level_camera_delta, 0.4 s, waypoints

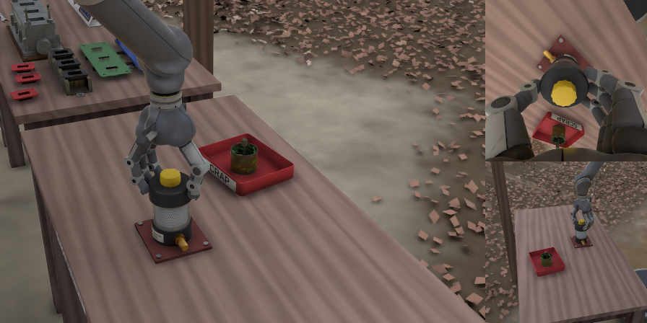R -131 682 1076, 0 100 0, -91 0 42, 83, tips 0 -57 176, 30 39 178, 0 49 178, -30 40 178. Base. Camera 821, 1 50 86, 100 -3 0

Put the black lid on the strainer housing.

R502502502500597500485t500533495i500486497m500477497r500481496
